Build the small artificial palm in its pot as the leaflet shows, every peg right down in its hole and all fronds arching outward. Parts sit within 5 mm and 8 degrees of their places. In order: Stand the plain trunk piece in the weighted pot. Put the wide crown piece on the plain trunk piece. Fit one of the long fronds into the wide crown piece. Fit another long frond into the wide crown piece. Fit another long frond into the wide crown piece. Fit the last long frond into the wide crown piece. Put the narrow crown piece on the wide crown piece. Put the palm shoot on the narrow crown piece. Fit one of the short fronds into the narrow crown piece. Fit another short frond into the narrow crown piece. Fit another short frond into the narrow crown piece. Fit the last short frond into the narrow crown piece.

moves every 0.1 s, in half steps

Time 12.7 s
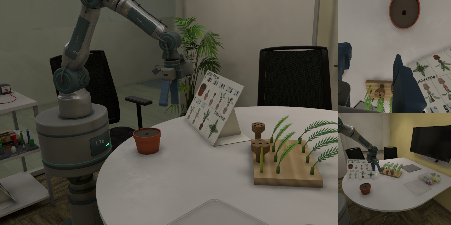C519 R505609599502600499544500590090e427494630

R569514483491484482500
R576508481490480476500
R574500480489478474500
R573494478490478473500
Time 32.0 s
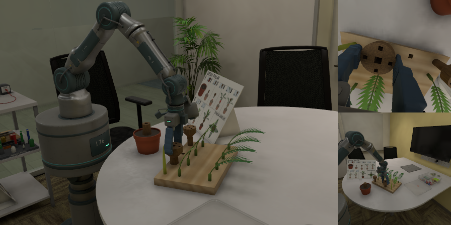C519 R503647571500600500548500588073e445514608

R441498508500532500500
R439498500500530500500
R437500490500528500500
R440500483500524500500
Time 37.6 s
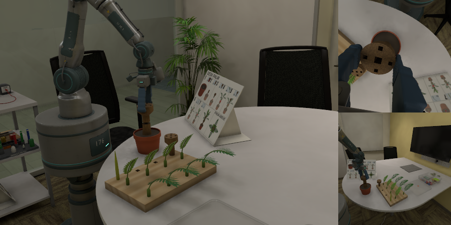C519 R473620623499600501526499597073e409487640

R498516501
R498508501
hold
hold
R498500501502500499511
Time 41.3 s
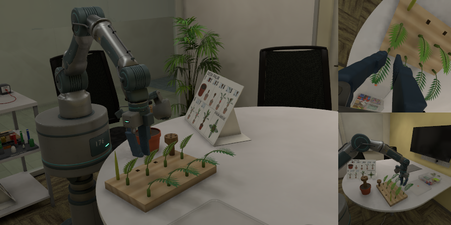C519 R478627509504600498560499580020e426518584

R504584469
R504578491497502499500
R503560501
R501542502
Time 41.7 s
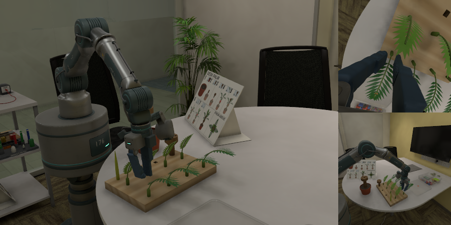C519 R478642507504600498561499579020e430528577

R501524502497500499500
R501512502
R499504503
hold
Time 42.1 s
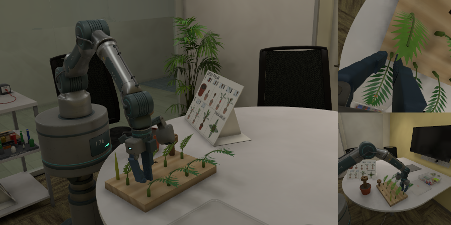C519 R479645506504600497561500579020e431530576

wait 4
R500496504
hold
hold
hold
R504506502
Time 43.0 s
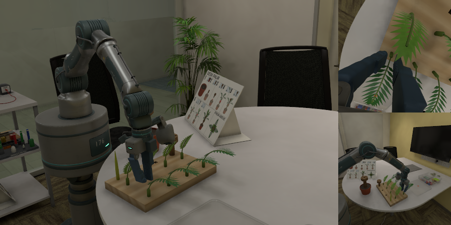C519 R479645507504600497561500579020e431529576

R506518501
R504534500
R503544498
R501538497
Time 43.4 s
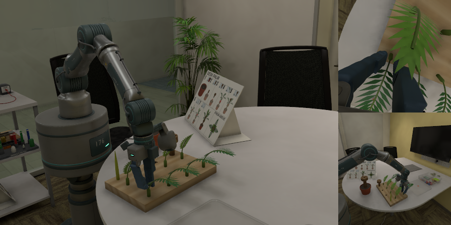C519 R480653506504600497561500579020e433534574

R498524497
R496510498
R497502499499502498480
R497498499
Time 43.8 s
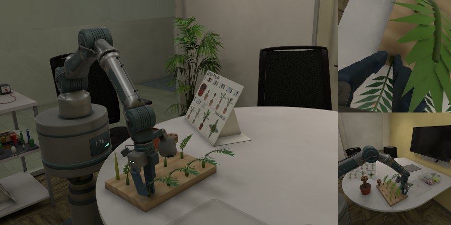C519 R480656505505600497562500579020e433537573

hold
hold
hold
R497496502498500501500
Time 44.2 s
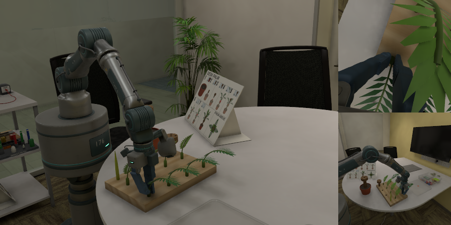C519 R480657505505600497562499579011e433537572

hold
hold
R498496501
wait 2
R498478501
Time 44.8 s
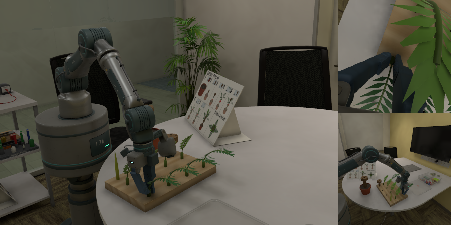C519 R479656505505600497562500579011e433537573

R499456503
R500432504
R501422509500496500500
R505406516501484502500
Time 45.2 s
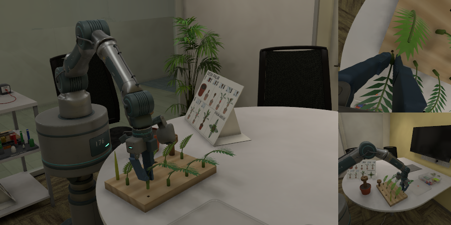C519 R480642506505600496560500580011e431530576

R511392529501472502500
R517392546500460500500
R520400563500448500500
R521414579500442500500
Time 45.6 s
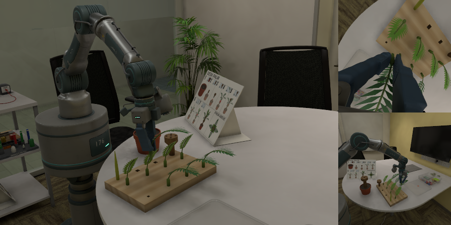C519 R483620516506600497530501595011e428517586

R522426592503440501500
R520438601503440501500
R514446606502440499500
R507456613502440499500
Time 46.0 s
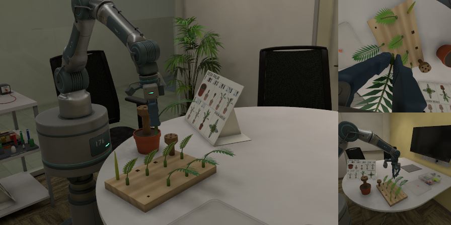C519 R487608538507600500485501599011e425504601

R502464617503440501500
R497472617503440501500
R493476617503440501500
R487480619503440501500
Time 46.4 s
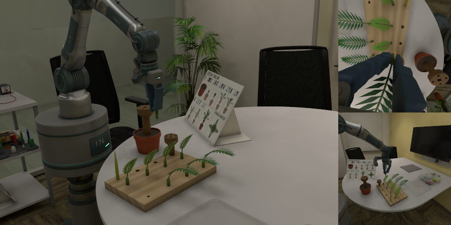C519 R485602563506600503444501583011e418495616

R484484618503440501500
R480488619504440500500
R477490618504440500500
R474494617503440501500
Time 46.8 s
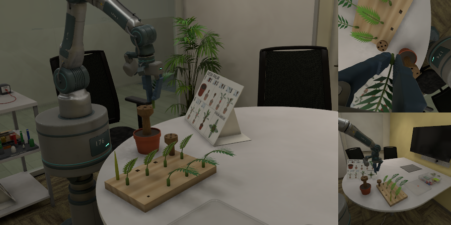C519 R480599588504600506413501550011e410488629

R471496617503440501500
R469498613503446501500
R469500609503456501500
R472504595503472501500
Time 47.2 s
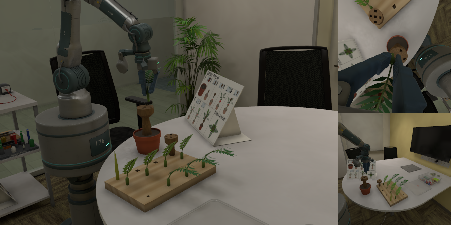C519 R474599608502600507402500518011e400485640

R477508576503484501500
R486516546
R493522523
R496520509
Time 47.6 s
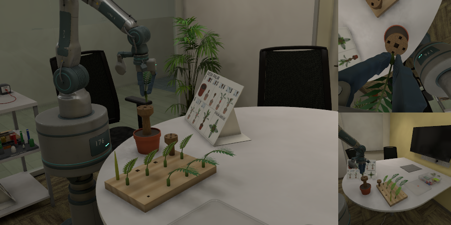C519 R471603620501600508401500511011e397484642

R497512502
R498504501
R498500501
hold
hold
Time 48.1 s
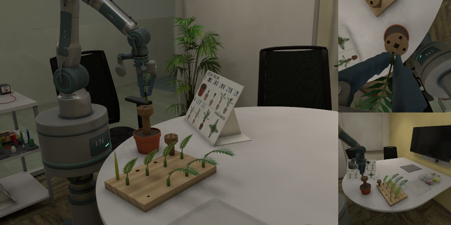C519 R471605620501600509401500511011e398484642

hold
R497498499
hold
R497498499
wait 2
R500502500502498503500
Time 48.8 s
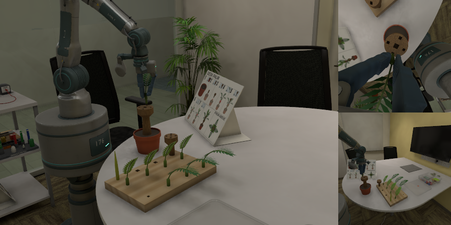C519 R471605620501600509401500511011e398484642

R500504500501498506500
R500506500
R498506501
R497508502
